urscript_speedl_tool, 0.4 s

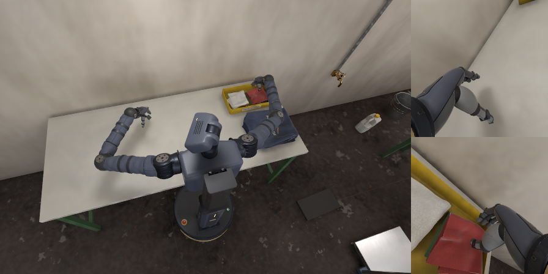R 474 1257 1190, 14 99 5, -24 -2 97, 45, tips 15 17 124, 21 77 125, 4 77 125, -13 77 122, -28 79 110. L -351 1227 840, 0 100 0, -24 0 -97, 96, tips 15 12 123, 21 -101 126, 4 -106 126, -13 -107 122, -28 -105 102. Base. Camera 2170, 4 87 50, 100 -5 0

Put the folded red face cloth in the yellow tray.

speedl(in_tool([-0.002, -0.024, -0.014, 0.01, 0.00, 0.00]), a=5) # right
rq_move(133) # right
set_thumb([0.000, 0.000, 0.000]) # right
set_index([0.000, 0.000, 0.000]) # right
set_middle([0.000, 0.000, 0.000]) # right
set_ring([0.000, 0.000, 0.000]) # right
set_little([0.000, 0.000, 0.000]) # right
speedl(in_tool([0.000, 0.000, 0.000, 0.00, 0.00, 0.00]), a=5) # left
rq_move(0) # left
set_thumb([0.000, 0.000, 0.000]) # left
set_index([0.000, 0.000, 0.000]) # left
set_middle([0.000, 0.000, 0.000]) # left
set_ring([0.000, 0.000, 0.000]) # left
set_little([0.000, 0.000, 0.000]) # left
set_base([0.000, 0.000, 0.000])
